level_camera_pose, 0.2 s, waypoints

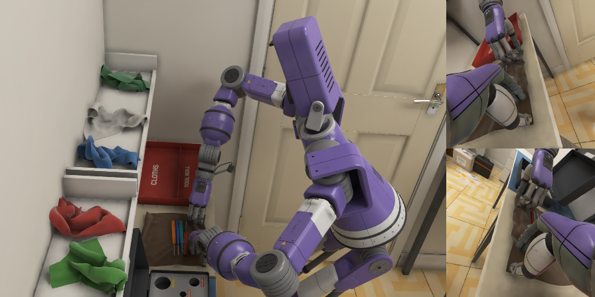R 44 1285 1335, -1 100 -3, -24 -3 -97, 31, tips 15 24 124, 21 70 125, 4 70 125, -12 70 122. L 55 1285 1154, -1 100 3, 28 3 -96, 30, tips 16 -24 125, 21 -69 125, 4 -69 125, -13 -70 122. Base. Camera 1305, 6 59 80, 100 -9 0
R511821584499600497476497403031t500500500i500500500m500500500r500500500 L514821538499600503528503404030t500500500i500500500m500500500r500500500 B500500500

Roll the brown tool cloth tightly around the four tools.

R511823584i500501500m500499500r500499500 L514823538499600503529504405029i501500500 B500501500
